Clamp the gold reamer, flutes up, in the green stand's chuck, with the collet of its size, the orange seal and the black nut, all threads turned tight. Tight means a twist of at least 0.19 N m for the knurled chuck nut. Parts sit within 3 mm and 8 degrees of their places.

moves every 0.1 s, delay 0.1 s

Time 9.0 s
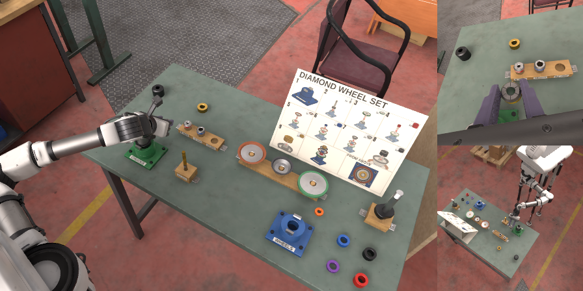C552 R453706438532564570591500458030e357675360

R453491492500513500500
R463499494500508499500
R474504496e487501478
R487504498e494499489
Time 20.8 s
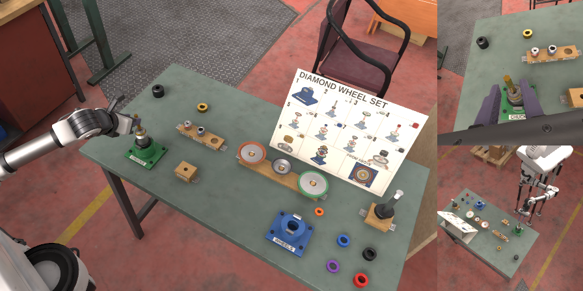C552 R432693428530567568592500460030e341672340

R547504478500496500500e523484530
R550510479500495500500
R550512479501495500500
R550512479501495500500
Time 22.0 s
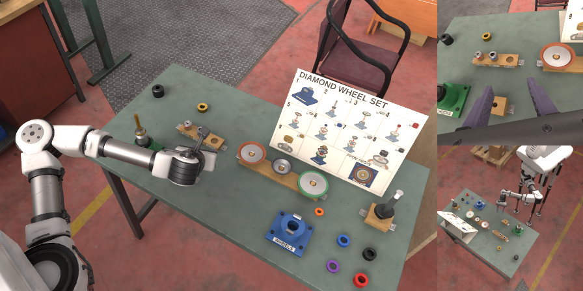C552 R490703402516566574598500479052e394658379

R550512480500496500500
R550511479500495500500
R550511479501495500500e566504498
R551511479501496499500e565493490
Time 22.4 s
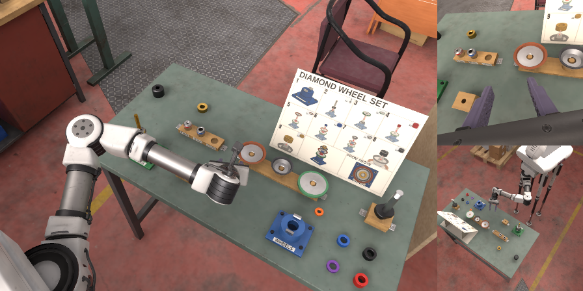C552 R511708394511566575599500485052e422659383

R550511479501496499500e562494486
R550510479500496499500e559503484
R550512479500496500500e558503479
R550511479500496499500e557500474
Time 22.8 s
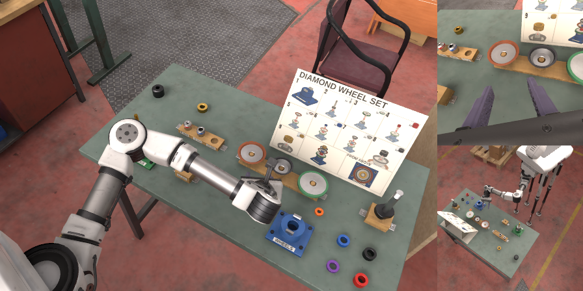C552 R532713385506565576600500492052e448659378

R550510479501496499500e555504471
R550510479500496499500
R550512479500496499500
R550511479500496499500
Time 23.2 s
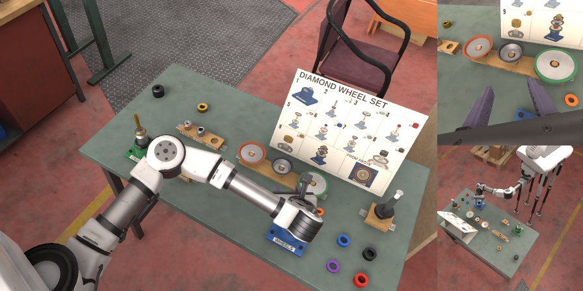C552 R552718376501565576600500499052e471661366

R549512479500496500500
R548513481500496500500
R543521489501496499500
R534528498501496499500
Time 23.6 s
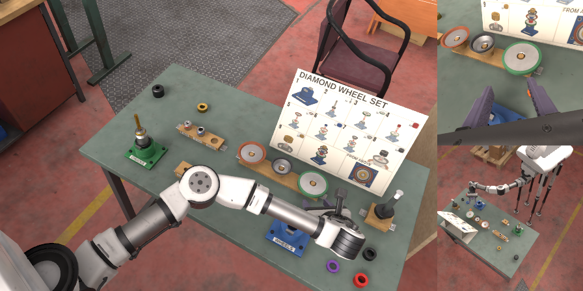C552 R573723368495564576600501506052e491669349

R520528506500497499500
R507521509500498499500
R501512508
R500505503
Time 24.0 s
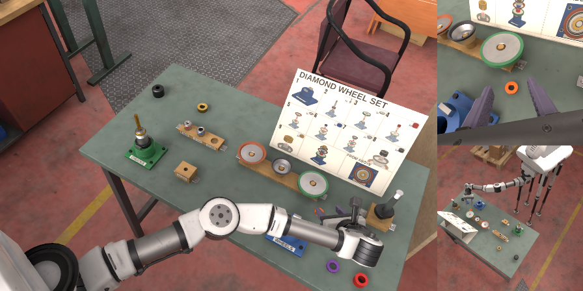C552 R582734369491564576599500511052e499679336

R500502501
hold
hold
hold
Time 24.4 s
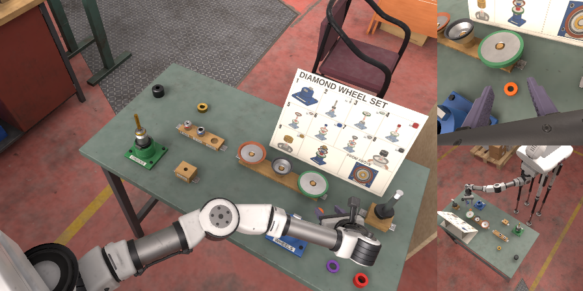C552 R582735370492564577599500511052e499679336

R499505504
R497511509500500500492
R496517512
R497518511
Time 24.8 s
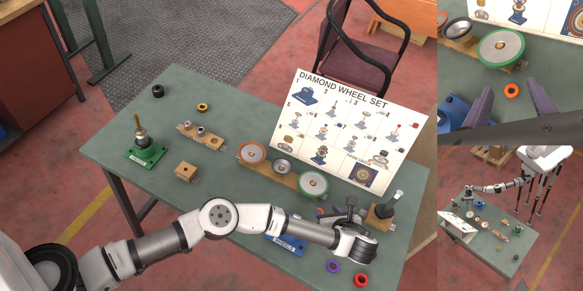C552 R581738372492564577599500511052e499681337

R498516507
R499512503
R500507501
hold
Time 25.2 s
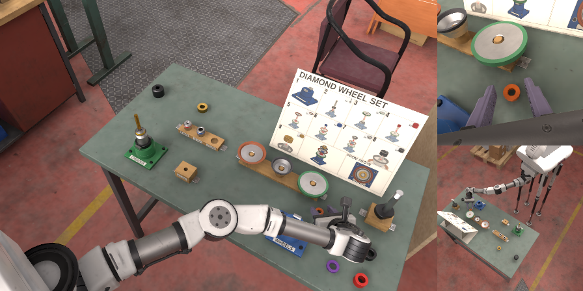C552 R581744374492564576599500511044e498684338

hold
R500500500500500500472
hold
hold
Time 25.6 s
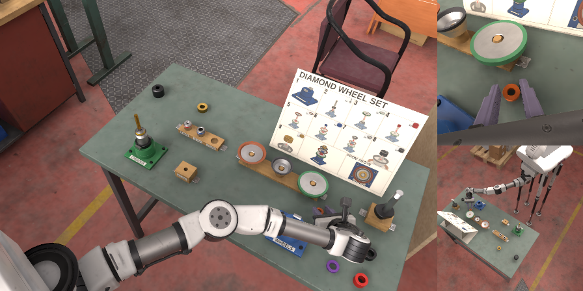C552 R581744374492564576599500511022e498684337

hold
hold
hold
R500500500500500500526
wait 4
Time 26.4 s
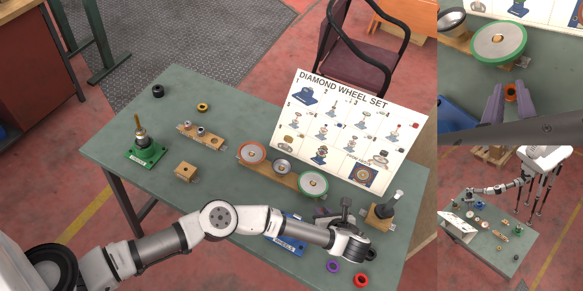C552 R581744374492564576599500511025e498684337

hold
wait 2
R499502501
R499506502
R499507502
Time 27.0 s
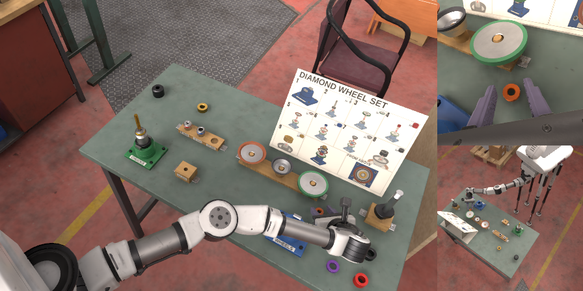C552 R580745375492564576599500511042e498684338

hold
R500501501
R500500500500500500474
R500501500
hold
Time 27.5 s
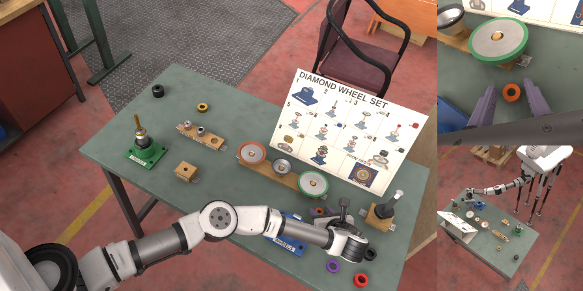C552 R580746375492564576599500511042e498685338

hold
hold
hold
hold
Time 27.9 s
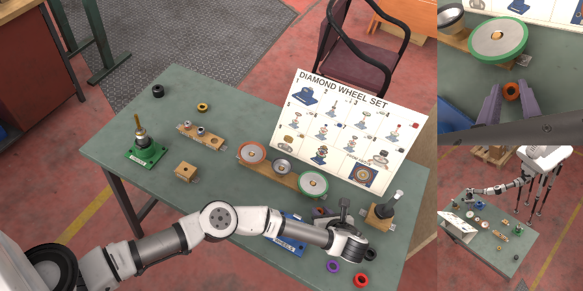C552 R580747375492564576599500511026e498686337

hold
R499488500
R499475500
R498459501
R496450501
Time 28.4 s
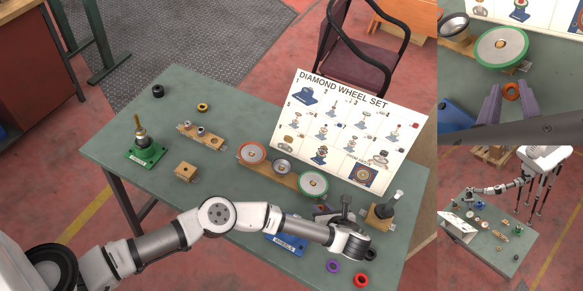C552 R580740375492564577599500511026e498683339

R492444503
R489444504
R484445506500500501500
R480447508500501501500
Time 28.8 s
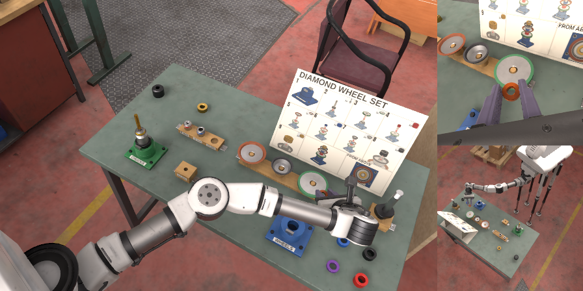C552 R577717376492564577599499511026e494670344

R474450510
R469454512
R463459515500501500500
R459465517
